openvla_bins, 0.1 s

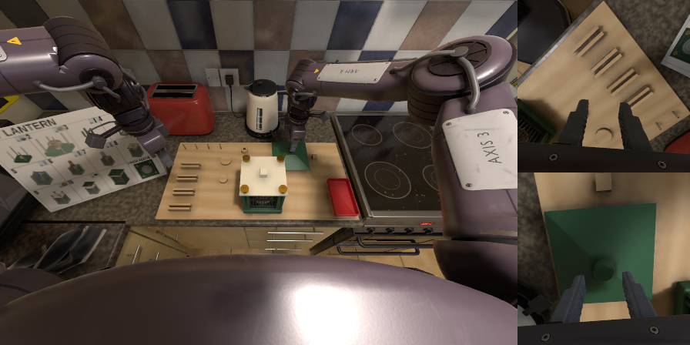R 135 -116 700, 0 54 84, 1 84 -54, 42. L -274 -42 505, 0 53 85, -69 -62 39, 34. Base. Head 0 57. Camera 628, 0 -54 -84

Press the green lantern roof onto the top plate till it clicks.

128 128 128 128 128 128 97 128 128 128 128 128 128 79 128 128 128 128 128
